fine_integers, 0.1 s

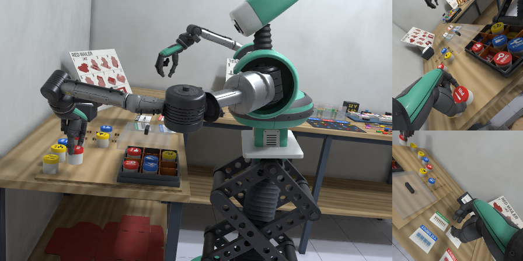R 417 -341 1044, 1 0 -100, 91 41 1, 16, tips 15 31 124, 24 62 125, 6 62 125, -10 40 66, -22 39 59. L 562 292 896, 1 -1 -100, 3 100 -1, 25, tips 15 -18 124, 15 -73 125, 7 -44 68, -10 -40 60, -21 -40 54. Camera 169 1317 1298, 5 -96 -28, -99 -9 13
41730,-34086,104409,16963,26324,101,1613,1462,3119,12421,2371,6233,12536,644,6231,12522,-1003,4014,6609,-2163,3882,5947,56167,29177,89629,518,31268,-86,2527,1500,-1805,12428,1492,-7267,12535,668,-4397,6760,-964,-4020,6036,-2112,-3956,5430

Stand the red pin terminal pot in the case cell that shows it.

41666,-34085,104422,16960,26316,104,1620,1466,3184,12425,2374,6171,12542,644,6148,12520,-1006,4019,6626,-2138,3882,5948,53890,25748,91693,-1940,31278,-153,1024,1592,-3049,12237,1622,-6083,12325,668,-4397,6460,-964,-4120,5736,-2112,-4056,5230
